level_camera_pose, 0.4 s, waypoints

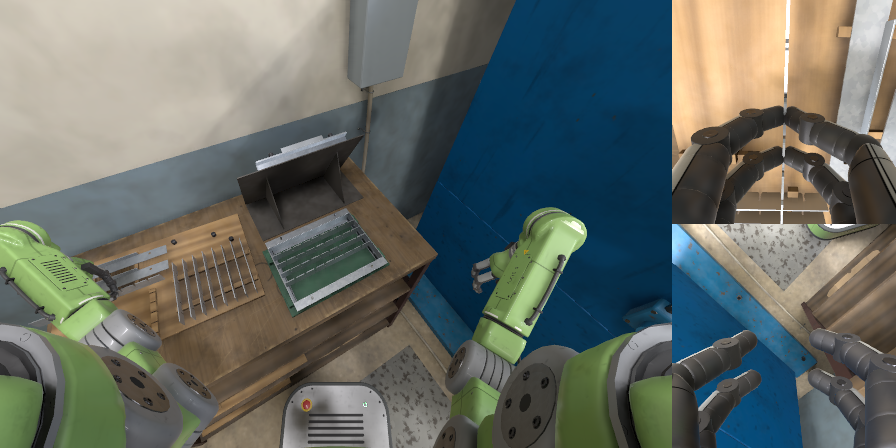R 420 657 287, 0 100 0, -97 0 22, 40, tips 18 -28 146, 18 28 147, -18 28 147, -18 -28 147. L -610 673 263, -1 100 0, -44 -1 90, 0, tips 18 6 145, 18 -5 146, -18 -5 145, -18 6 145. Base. Head 0 53. Camera 765, 1 80 60, 100 -1 0
R605664322500600500403500522040t500500500i500500500m500500500r500500500 L347668316499600500456499590000t500500500i500500500m500500500r500500500 B500500500 E500500

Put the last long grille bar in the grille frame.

L385663322500600500454500589000t500472481i500539469m500538470r500462471
